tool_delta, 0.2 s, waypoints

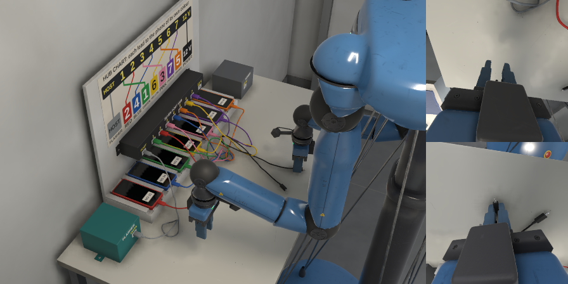R 300 1313 1359, 0 100 0, -15 0 -99, 10. L -15 1214 1001, 0 100 0, 43 0 90, 27. Base. Camera 2106, 1 66 75, 100 -1 0

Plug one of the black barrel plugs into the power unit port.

R500500490500500499490 L500500500 B500500500
